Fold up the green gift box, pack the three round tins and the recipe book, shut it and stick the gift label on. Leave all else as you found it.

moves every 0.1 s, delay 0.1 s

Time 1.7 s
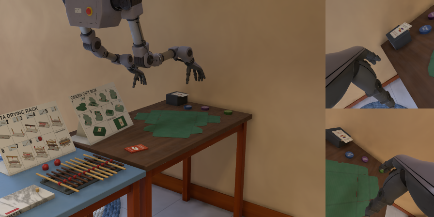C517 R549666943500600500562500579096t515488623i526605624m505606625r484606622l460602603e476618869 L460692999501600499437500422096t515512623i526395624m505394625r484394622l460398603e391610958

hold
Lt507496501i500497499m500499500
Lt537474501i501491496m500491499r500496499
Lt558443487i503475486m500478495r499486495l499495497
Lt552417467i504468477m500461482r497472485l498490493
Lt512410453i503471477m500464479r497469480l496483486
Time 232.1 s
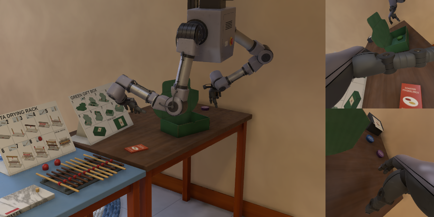C517 R586705950517599502488500599095t515492624i525601625m505602625r489540566l473538559e649617900 L462689826514598517467521408093t615502563i526394624m505394626r484393622l461399604e519658770

R501506553501504499500
R498507552501503501500
R496508553500503503500
R493509555500503505500
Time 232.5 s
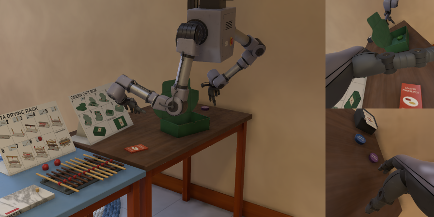C517 R586708972517598501493500600095t515492624i525601625m505602625r489540566l473538559e643611924 L462689826514598517467521408093t615502563i526394624m505394626r484393622l461399604e519658770

R491510555501503506500
R489511555501503507500
R489511552500502507500
R489510547500501507500
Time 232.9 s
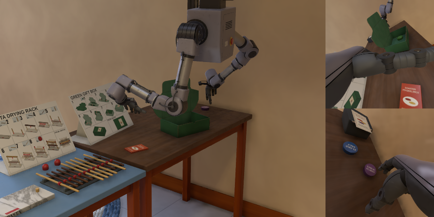C517 R581712995509600500498500600095t515492624i525601625m505602625r489540566l473538559e634615932 L462689826514598517467521408093t615502563i526394624m505394626r484393622l461399604e519658770

R490510541501501506500
R492508533501502505500
R494506522
R497503510
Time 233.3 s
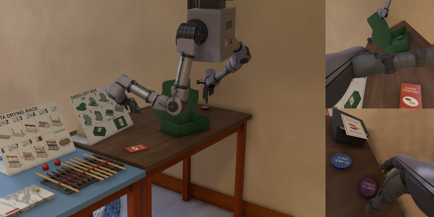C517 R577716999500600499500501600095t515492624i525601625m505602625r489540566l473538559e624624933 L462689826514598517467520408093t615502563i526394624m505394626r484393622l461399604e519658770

hold
hold
hold
hold
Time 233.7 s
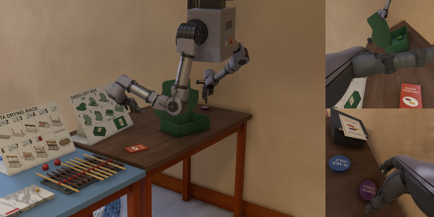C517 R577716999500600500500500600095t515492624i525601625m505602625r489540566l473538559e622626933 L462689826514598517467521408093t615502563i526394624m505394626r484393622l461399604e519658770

R500514501t500502500i500498500m500498500
R500527502500500501500t500505500i499494500m500494500
R499533500t500509500i499491500m500491500
R499529499t500510500i499490500m500489500
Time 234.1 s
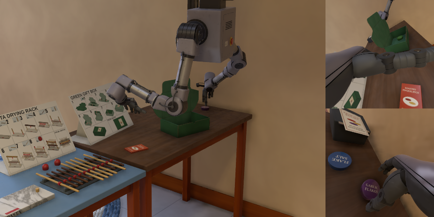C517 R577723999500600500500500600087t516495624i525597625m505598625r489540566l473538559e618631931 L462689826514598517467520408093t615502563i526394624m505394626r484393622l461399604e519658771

R500520500t499511500i499490500m500489500
R499511499t499511500i499490500m500489500
R500505500t500511500i499489500m500489500
Rt500501500i500499500m500499500
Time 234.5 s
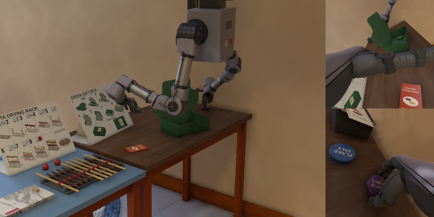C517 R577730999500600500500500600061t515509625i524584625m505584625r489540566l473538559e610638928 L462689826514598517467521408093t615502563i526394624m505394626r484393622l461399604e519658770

Rt501506500i500497500m500497500r500500499l500500499
Rt500498500i500500499m500498500r500500501l500500501
Ri500500499m500495500
R500499500t500502500i500499500m500499500r500500501l500500501
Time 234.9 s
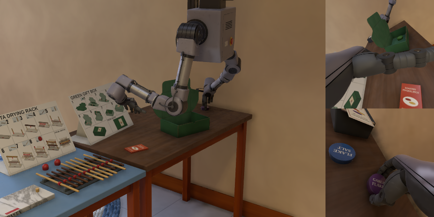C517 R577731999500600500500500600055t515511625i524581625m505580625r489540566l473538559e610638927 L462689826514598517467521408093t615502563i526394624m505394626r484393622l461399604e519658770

R500496500t500510499i500496500m500497499r500500498l500500498
R500490501t501517498i499492500m500495499r500500497
R501479501t501517498i499491500m500492499r500500497l500500497
R501470499t501517498i499490499m500490498r500500497l500500497
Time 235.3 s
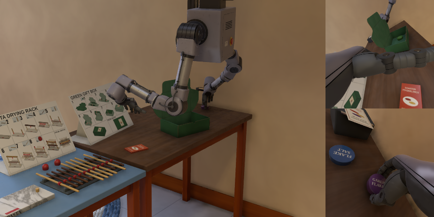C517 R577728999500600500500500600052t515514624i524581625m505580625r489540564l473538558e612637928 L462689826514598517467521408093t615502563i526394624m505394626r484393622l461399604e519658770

R502470493500500499500t501517498i499489499r500500497
R503477486500499497500r500500497l500500498
R506482475499499496500r500500497l500500498
R508484465499498495500
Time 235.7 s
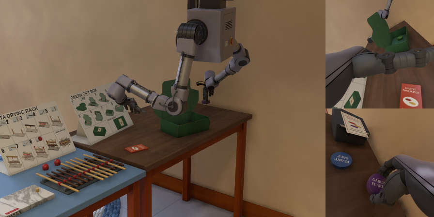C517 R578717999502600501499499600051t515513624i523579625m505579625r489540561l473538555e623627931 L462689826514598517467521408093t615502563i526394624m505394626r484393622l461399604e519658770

R510485457500498494500i499491499r500501497l500501498
R511487451500498493500
R511489447499497493500
R510490444499497494500r500501498l500501498
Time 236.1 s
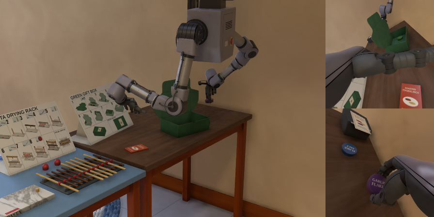C517 R582711991511599501497499600051t515513624i523579625m505579625r488541557l473538553e634615932 L462689826514598517467521408093t615502563i526394624m505394626r484393622l461399604e519658770

R509491444499497495500
R507492444499497495500
R504493447499497497500
R502495449499497499500
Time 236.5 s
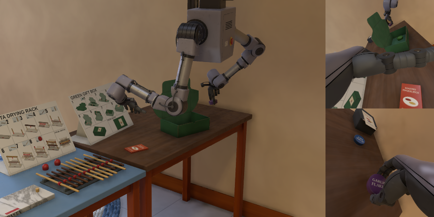C517 R586707968518598502492500600051t515513624i523579625m505579625r488542556l472539551e642610925 L462689826514598517467521408093t615502563i526394624m505394626r484393622l461399604e519658770

R499495448499496500500
R496496445499496501500
R493496444499495503500
R491497446499495504500
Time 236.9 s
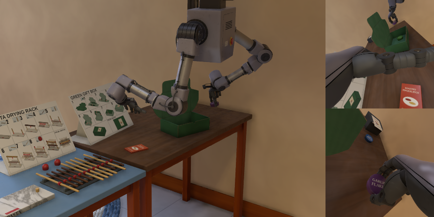C517 R585705946517598502487500599051t515513624i523579625m505579625r488542556l472539551e649617903 L462689826514598517467521408093t615502563i526394624m505394626r484393622l461399604e519658770

R488497455499494504500
R485499463499492505500
R483500474499490505500
R483500481498487505500
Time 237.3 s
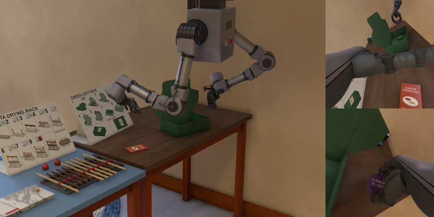C517 R580704928511599503477500597051t515513624i523579625m505579625r488542556l472539551e649622874 L462689826514598517467521408093t615502563i526394624m505394626r484393622l461399604e519658770

R482500485497484505500
R482500488497482505500
R482500490498481505500
R482500490498481505500
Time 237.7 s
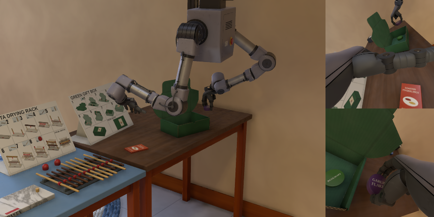C517 R572704922505600502455501590051t515513624i523579625m505579625r488542556l472539551e648622867 L462689826514598517467521408093t615502563i526394624m505394626r484393622l461399604e519658770

R482500490498481504500
R482501490498482503500
R481501489499482501500
R480500487500482501500
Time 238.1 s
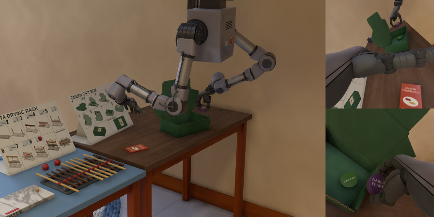C517 R565704918500600500433500575051t515513624i523579625m505579625r488542556l472539551e648622867 L462689826514598517467521408093t615502563i526394624m505394626r484393622l461399604e519658770

R479500486500481500500
R479501486499480500500
R478501486499480500500
R478501485500480500500
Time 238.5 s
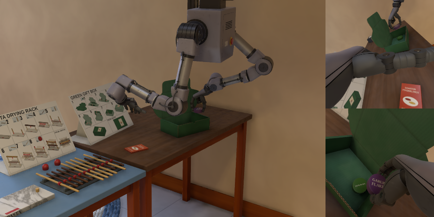C517 R556704912500600500416500554051t515513624i523579625m505579625r488542556l472539551e643626863 L462689826514598517467521408093t615502563i526394624m505394626r484393622l461399604e519658770

R479501485500480500500
R479501486499480500500
R480501487499481500500
R482502488500483500500
